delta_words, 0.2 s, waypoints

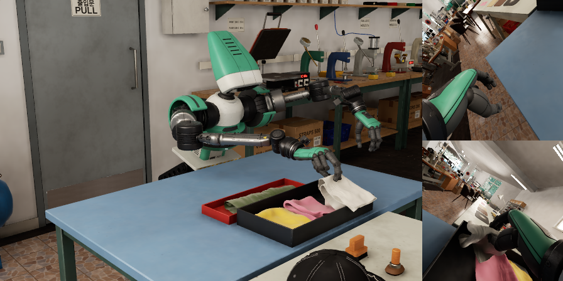R 364 459 1398, 43 77 -48, 51 -64 -57, 1, tips 15 43 122, 23 59 124, 6 58 124, -10 43 56, -22 42 51. L 596 470 1833, -1 100 -1, -56 0 83, 42, tips 15 -18 125, 24 -75 126, 6 -76 126, -10 -40 66, -21 -39 60. Base. Camera 555, 0 23 97, 100 1 0

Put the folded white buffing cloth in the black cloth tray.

R left 7 down 9 away 7 tipaway 2 tipleft 2 close 1t501508497i499495499m500496498r500500500l500500500 L right 0 open 1t500500500i500500500m500500500r500500500l500500500 B500500500
